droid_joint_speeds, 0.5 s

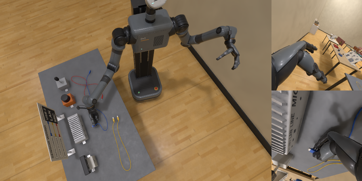R joints 7 18 39 80 43 -63 135, 547 -591 52, 99 4 -12, -12 4 -99, 3, tips 16 36 123, 24 55 125, 6 55 124, -13 42 56. L joints -9 23 56 138 74 -83 53, 415 450 401, 56 -70 -44, -78 -62 -2, 96, tips 17 13 122, 29 -106 123, 6 -107 125, -18 -107 121. Torso joints 708. Base. Camera 805 -245 1287, -36 5 -93, 22 97 -4

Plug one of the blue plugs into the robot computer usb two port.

[0.22, 0.30, 0.05, -0.54, 0.17, 0.05, -0.23, 1.00, 0.000, 0.000, 0.000, 0.000, 0.000, 0.000, 0.000, 0.000, 0.000, 0.000, 0.000, 0.000, 0.00, 0.00, 0.00, 0.00, 0.00, 0.00, 0.00, 0.00, 0.000, 0.000, 0.000, 0.000, 0.000, 0.000, 0.000, 0.000, 0.000, 0.000, 0.000, 0.000, 0.000, 0.000, 0.000, 0.000]
